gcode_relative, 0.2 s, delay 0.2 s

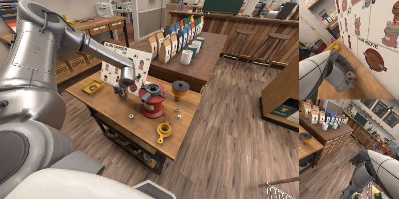R 406 -388 444, 0 0 -100, 100 0 0, 104, tips 9 -10 133, 25 112 135, 7 113 135, -11 113 131. L 554 435 24, 0 0 -100, -25 -97 0, 29, tips 15 -28 134, 26 -73 135, 7 -73 135, -11 -43 71. Base. Head 25 45. Camera 127 33 546, 64 30 -71, 42 -91 0

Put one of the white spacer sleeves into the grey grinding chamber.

T2 G91 G1 X-0.3 Y0.1 Z0.1 A0.0 B0.0 C0.0 S10.2
T2 M100 (thumb) 1.2 -7.2 -0.7
T2 M100 (index) 0.0 6.6 0.1
T2 M100 (middle) 0.0 2.4 0.1
